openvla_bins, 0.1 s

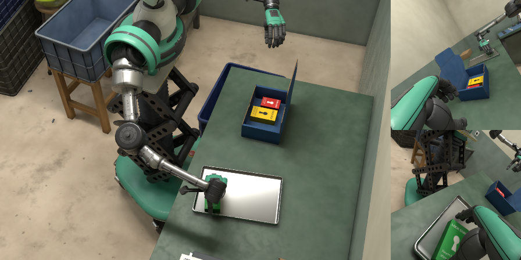R 54 236 1795, 2 64 77, 3 -77 64, 96, tips 15 -13 123, 21 102 126, 4 106 125, -13 107 122, -28 104 102. L 306 -363 2107, -5 91 41, -16 -41 90, 45, tips 15 -17 124, 21 -77 125, 4 -77 125, -12 -77 121, -28 -79 109. Base. Camera 2409, -3 -64 -77

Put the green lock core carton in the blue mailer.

128 127 131 128 128 128 255 128 128 128 128 128 128 128 128 128 128 128 128 128 128 128 128 128 128 128 128 128 119 128 128 128 128 128 128 128 128 128 128 128 128 128 128 128 128 128 128
